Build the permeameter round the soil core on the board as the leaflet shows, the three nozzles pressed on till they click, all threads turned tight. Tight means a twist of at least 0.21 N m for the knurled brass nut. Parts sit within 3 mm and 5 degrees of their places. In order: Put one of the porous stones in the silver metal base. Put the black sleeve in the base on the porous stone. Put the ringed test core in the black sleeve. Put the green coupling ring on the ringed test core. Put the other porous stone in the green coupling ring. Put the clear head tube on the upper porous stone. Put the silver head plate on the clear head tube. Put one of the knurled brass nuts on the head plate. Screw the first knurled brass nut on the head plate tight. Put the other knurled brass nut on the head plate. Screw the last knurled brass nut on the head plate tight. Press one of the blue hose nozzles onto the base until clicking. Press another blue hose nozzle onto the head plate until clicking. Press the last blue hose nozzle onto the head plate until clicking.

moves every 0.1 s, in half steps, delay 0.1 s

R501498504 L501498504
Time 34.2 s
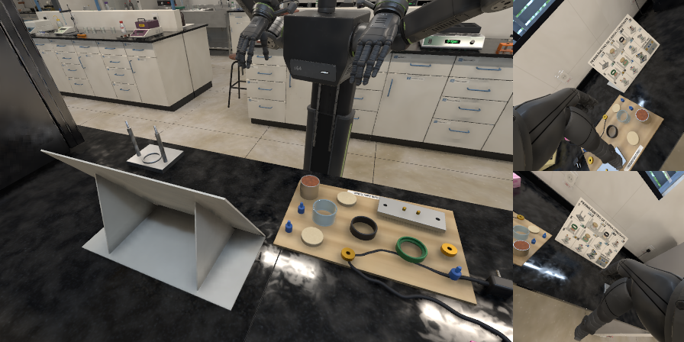C537 R497553460500600500438500421081t513490603i518589604m503590605r489590602l476588586e469490540 L558548402500600500562500579081t513510603i518411604m503410605r489410602l476412586e645511439

B502501504
B506505514
R500500500 B512511529
L501502496 B517517543
B522522555
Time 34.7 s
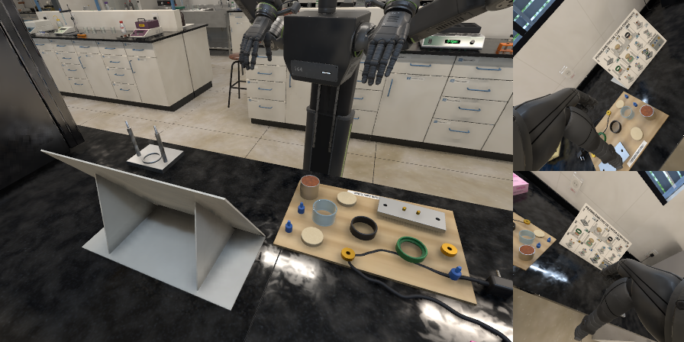C537 R501553453500600500443500418081t513490603i518589604m503590605r489590602l476588586e469490532 L565547398500600500557500582081t513510603i518411604m503410605r489410602l476412586e649511439

B525526564
B528529571
B530530575
B530530576
B529529574
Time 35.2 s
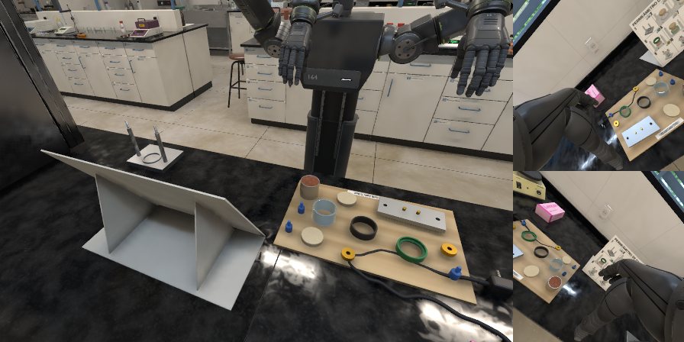C537 R528553418500600500465500406081t513490603i518589604m503590605r489590602l476588586e476490490 L603548380500600500535500594081t513510603i518411604m503410605r489410602l476412586e673511442

B527528569
R499498506 B524524562
B520520551
B515515538
B509509523
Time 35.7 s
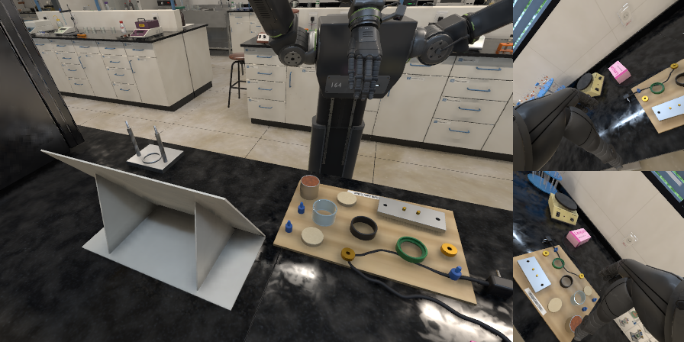C537 R559553394500600500486500401081t513490603i518589604m503590605r489590602l476588586e492490451 L640548374499600500513500599081t513510603i518411604m503410605r489410602l476412586e695511451

B504503510
hold
hold
hold
hold
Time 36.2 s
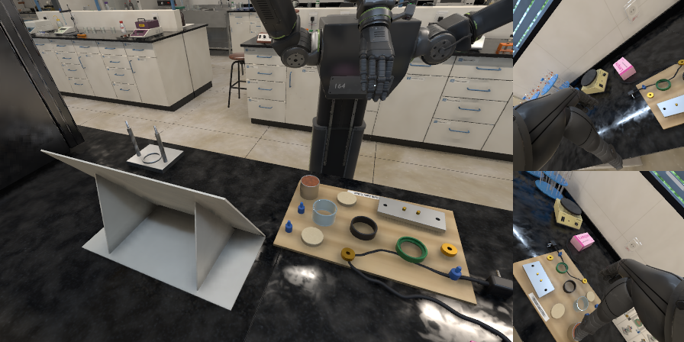C537 R561553392500600500489500401081t513490603i518589604m503590605r489590602l476588586e496490444 L644547375500600500510500599081t513510603i518411604m503410605r489410602l476412586e698511452

hold
hold
hold
hold
hold
